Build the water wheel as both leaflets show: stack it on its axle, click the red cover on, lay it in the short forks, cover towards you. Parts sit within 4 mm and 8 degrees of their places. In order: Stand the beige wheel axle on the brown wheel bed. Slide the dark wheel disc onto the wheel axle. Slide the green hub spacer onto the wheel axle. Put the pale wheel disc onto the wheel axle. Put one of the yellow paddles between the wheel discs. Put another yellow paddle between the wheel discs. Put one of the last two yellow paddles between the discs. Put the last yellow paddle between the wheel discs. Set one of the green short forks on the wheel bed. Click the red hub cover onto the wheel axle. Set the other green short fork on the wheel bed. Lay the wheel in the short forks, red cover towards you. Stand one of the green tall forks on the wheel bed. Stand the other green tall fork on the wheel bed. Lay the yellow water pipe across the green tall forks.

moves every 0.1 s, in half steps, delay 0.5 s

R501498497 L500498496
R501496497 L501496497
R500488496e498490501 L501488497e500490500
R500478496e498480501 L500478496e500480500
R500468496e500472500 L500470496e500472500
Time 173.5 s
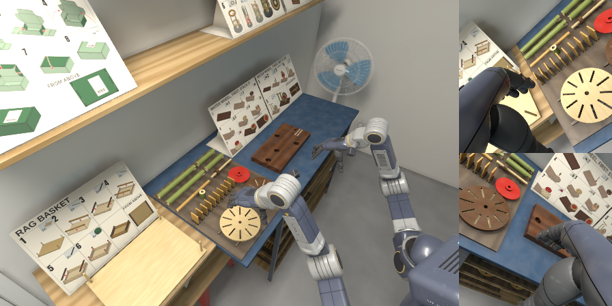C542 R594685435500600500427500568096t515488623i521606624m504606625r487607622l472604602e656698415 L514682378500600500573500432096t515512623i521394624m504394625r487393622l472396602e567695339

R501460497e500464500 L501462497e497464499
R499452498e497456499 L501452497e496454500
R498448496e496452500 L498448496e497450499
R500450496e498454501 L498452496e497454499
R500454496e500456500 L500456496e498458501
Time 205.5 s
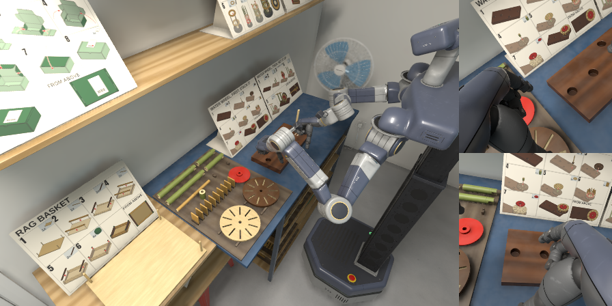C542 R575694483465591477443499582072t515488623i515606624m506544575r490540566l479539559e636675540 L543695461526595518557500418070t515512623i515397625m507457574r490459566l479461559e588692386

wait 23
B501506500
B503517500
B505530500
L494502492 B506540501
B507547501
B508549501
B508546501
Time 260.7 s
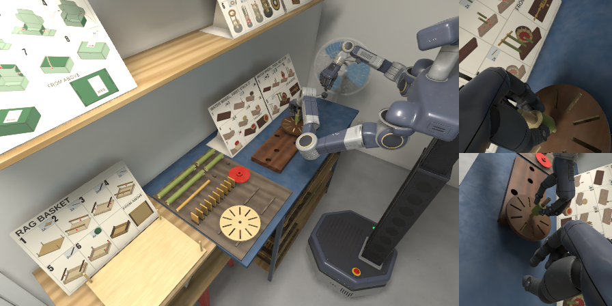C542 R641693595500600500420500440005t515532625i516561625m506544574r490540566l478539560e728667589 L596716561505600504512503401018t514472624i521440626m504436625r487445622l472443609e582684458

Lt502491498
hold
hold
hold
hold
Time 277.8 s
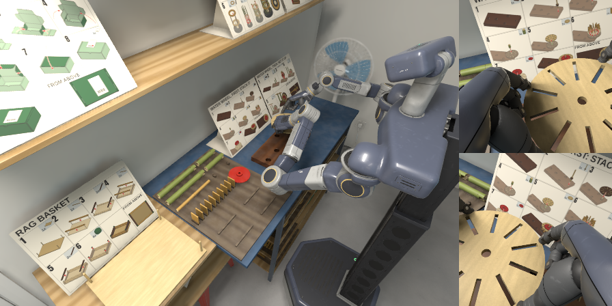C542 R581698540480590462411500546070t516488623i515602625m506544574r490540566l478539560e690667532 L565697509519591536589499455072t513511622i515392623m507456574r490460566l479461560e543689420

R539500563500494500500t504506502 L549496574504496500500
R527498543 L537494555
R515498522i504490502 L523494534
R506498504t505506502 L511494515504498498500i502498499
L507494506
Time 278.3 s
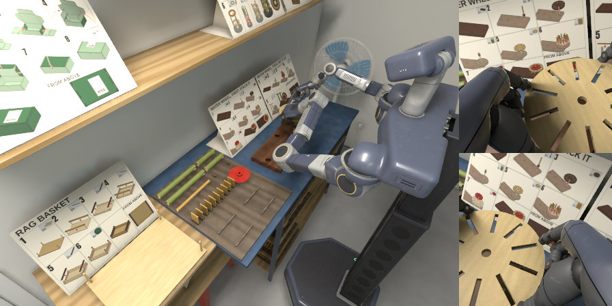C542 R594698565482591462409500542069t515489623i515602625m506544574r490540566l478539560e691668531 L580697533518591537591500458072t513511622i515392623m507456574r490460566l479461560e556680440

hold
Rt505506502
hold
hold
hold
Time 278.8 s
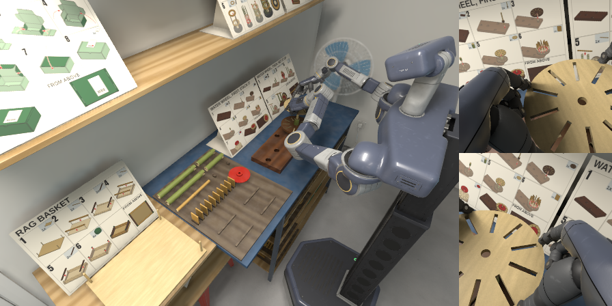C542 R601698578482591461409500541069t515489623i515601625m506544574r490540566l478539560e687667533 L587697546517591538592500460072t512511622i516393623m507456574r490460566l479461560e567674448

Rt505505502
Lt507497501
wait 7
Lt508497501
hold
Li501498499
Rt504505501
hold
hold
Rt504503501
Rt504501500
Rt504499500 Li502497499
Rt504497499
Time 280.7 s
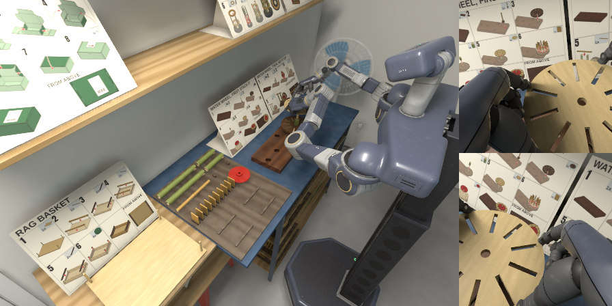C542 R601698578483591462409500541070t515488623i515601625m506544574r490540566l478539560e687667533 L588697546517591539592500460072t512511622i515393623m507456574r490460566l479461560e567674448

Rt504497499
Rt504498499 Li502499499
Rt503500500
Rt501501500
Rt500501501 Li502499500
R498500487500494500500t499501501 L500500500
R497506488502494499500 L499510498504496498500
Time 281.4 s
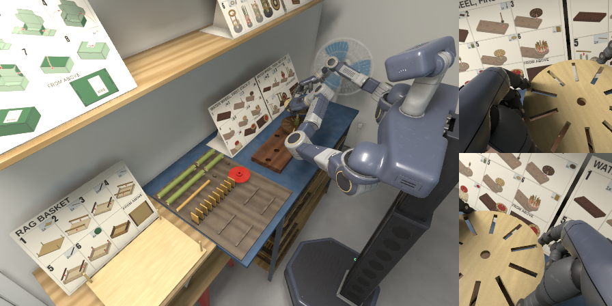C542 R601698578482591462409500541073t517484620i515600625m506544574r490540566l478539560e687667533 L588697546517591539592500460073t512512622i515391622m507456574r490460566l479461560e567674448

R495512489504494498500t499501500 L499518498505494497500i502501500
R495516489504492498500 L499518498505496497500i501503501
R495512489503492496500t499501500 L499514498505496497500
R497506488 Lt507496501i500504502
R499500489500496500500t499502502 Li500505502
R501500488t499503502
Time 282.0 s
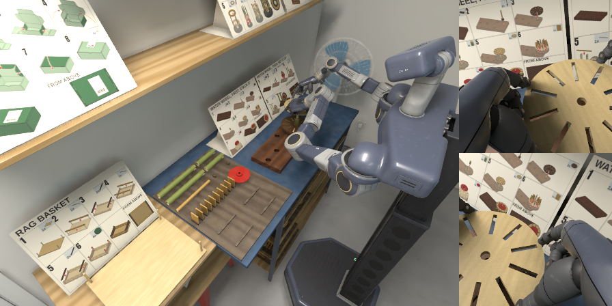C542 R601699578483591463408500540074t517483620i515600625m506544574r490540566l478539560e687667533 L588699546517590540592500461074t513512622i516390622m507456574r490460566l479461560e567675448

Li501506502
Li501506502
Rt500502500
Rt501500499 Li501506503
Rt501500500
